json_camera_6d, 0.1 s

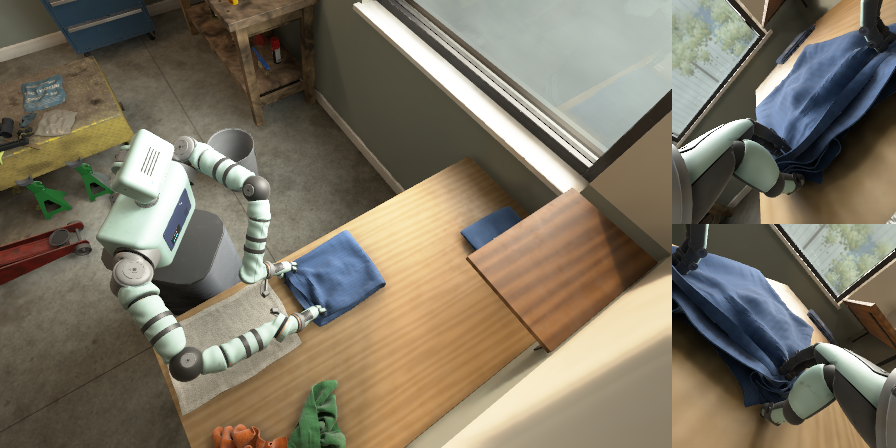R -81 341 1322, 13 39 91, 84 -54 12, 41, tips 13 13 104, 18 66 105, 3 66 105. L -184 195 1397, 12 40 91, -84 53 -12, 30, tips 13 -19 105, 18 -61 106, 4 -62 106. Base. Camera 1342, 3 -48 -88
{"right": {"position": [-0.081, 0.341, 1.322], "rotation": [-0.533, -0.747, 0.397, 0.837, -0.535, 0.117], "gripper": 0.041, "thumb": [0.013, 0.013, 0.104], "index": [0.018, 0.066, 0.105], "middle": [0.003, 0.066, 0.105]}, "left": {"position": [-0.184, 0.195, 1.397], "rotation": [0.531, 0.749, -0.397, -0.839, 0.531, -0.120], "gripper": 0.030, "thumb": [0.013, -0.019, 0.105], "index": [0.018, -0.061, 0.106], "middle": [0.004, -0.062, 0.106]}, "base": [0.000, 0.000, 0.000]}

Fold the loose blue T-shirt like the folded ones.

{"right": {"position": [-0.082, 0.343, 1.325], "rotation": [-0.534, -0.747, 0.397, 0.836, -0.535, 0.118], "gripper": 0.044, "thumb": [0.013, 0.010, 0.105], "index": [0.018, 0.067, 0.105], "middle": [0.003, 0.066, 0.105]}, "left": {"position": [-0.184, 0.193, 1.393], "rotation": [0.531, 0.748, -0.397, -0.839, 0.531, -0.122], "gripper": 0.047, "thumb": [0.013, -0.010, 0.104], "index": [0.017, -0.068, 0.105], "middle": [0.004, -0.071, 0.106]}, "base": [0.000, 0.000, 0.000]}
